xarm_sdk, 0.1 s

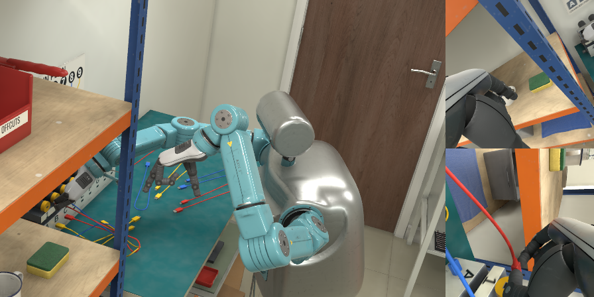R 773 -17 937, 62 -23 -75, 34 94 -1, 2, tips 19 34 106, 18 57 108, 7 45 62. L 475 299 1210, 0 0 -100, -100 0 0, 72, tips 15 12 123, 16 -105 124, 6 -44 74. Base. Camera 565 1471 1938, -14 -88 -46, -99 9 14
right.set_servo_cartesian([772.6, -16.8, 936.6, -179.1, 41.7, 160.9])
right.set_gripper_position(16)
right.move_thumb(18.7, 34.2, 106.3)
right.move_index(18.4, 56.9, 107.9)
right.move_middle(6.7, 45.2, 61.8)
left.set_servo_cartesian([475.2, 299.2, 1210.1, -179.9, 0.0, -90.0])
left.set_gripper_position(636)
left.move_thumb(15.2, 12.3, 123.0)
left.move_index(15.5, -105.4, 123.8)
left.move_middle(6.1, -43.8, 74.3)
base.move(0.0, 0.0, 0.0)

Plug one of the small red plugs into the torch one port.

right.set_servo_cartesian([775.8, -17.3, 919.5, -178.4, 41.5, 161.8])
right.set_gripper_position(0)
right.move_thumb(19.3, 43.3, 101.6)
right.move_index(20.2, 47.6, 101.8)
right.move_middle(6.7, 44.8, 62.3)
left.set_gripper_position(637)
left.move_thumb(15.2, 12.0, 123.1)
left.move_index(15.9, -105.7, 124.2)
left.move_middle(6.1, -43.8, 74.2)
base.move(0.1, 0.2, 0.0)
